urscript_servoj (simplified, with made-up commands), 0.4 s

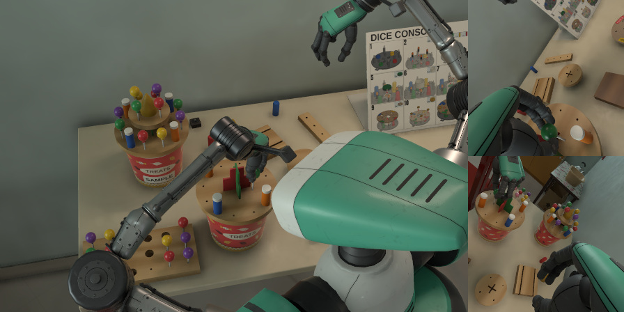R joints 143 72 -91 82 124 -99 -38, 479 -370 357, -1 -1 -100, 49 87 -1, 22, tips 15 28 125, 24 65 126, 7 65 126, -10 40 66, -22 40 59. L joints 115 32 -73 117 92 -73 28, 412 -58 245, -1 1 -100, -48 88 1, 17, tips 15 -31 124, 24 -62 125, 6 -63 125, -10 -43 56, -22 -42 51. Torso joints 143. Base. Camera -137 486 1126, 51 -45 -73, -66 -75 0
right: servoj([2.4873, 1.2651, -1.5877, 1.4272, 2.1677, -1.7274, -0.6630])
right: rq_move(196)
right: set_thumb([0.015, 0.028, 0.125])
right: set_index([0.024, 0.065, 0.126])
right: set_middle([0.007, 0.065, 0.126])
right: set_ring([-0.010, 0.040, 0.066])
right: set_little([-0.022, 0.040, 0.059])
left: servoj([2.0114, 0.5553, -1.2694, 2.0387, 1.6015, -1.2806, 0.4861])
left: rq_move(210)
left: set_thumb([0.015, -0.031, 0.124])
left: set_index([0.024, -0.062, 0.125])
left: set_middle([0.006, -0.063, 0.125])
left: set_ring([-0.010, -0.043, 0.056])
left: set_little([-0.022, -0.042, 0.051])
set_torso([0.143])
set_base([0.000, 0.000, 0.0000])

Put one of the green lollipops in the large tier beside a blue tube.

right: servoj([2.4874, 1.2649, -1.5876, 1.4287, 2.1684, -1.7269, -0.6610])
right: set_little([-0.021, 0.040, 0.059])
left: servoj([2.0243, 0.3597, -1.3261, 1.8428, 1.5395, -1.2407, 0.4833])
left: rq_move(250)
left: set_thumb([0.015, -0.044, 0.120])
left: set_index([0.023, -0.057, 0.123])
left: set_middle([0.005, -0.056, 0.122])
left: set_ring([-0.010, -0.042, 0.056])
left: set_little([-0.021, -0.042, 0.051])
set_base([0.000, 0.000, -0.0001])
